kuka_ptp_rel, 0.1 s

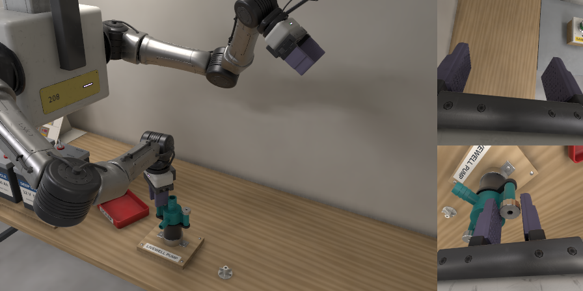R joints 70 16 -102 112 65 -82 43, 359 11 158, 0 0 -100, -84 54 0, 28. L joints 79 16 -41 86 27 -94 38, 699 129 593, 82 0 -57, 0 -100 0, 94. Torso joints 464. Base. Camera 865 -691 808, -37 80 -48, 89 44 5

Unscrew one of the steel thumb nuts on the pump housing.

R: PTP_REL {A1 -1.34, A2 0.16, A3 1.58, A4 0.07, A5 -0.69, A6 -1.46, A7 11.43}
R: GRIP(28.0)
L: PTP_REL {A1 0.09, A2 -0.01, A3 0.02, A4 -0.05, A5 0.04, A6 -0.05, A7 -0.04}
SET_torso({t1 -0.8})
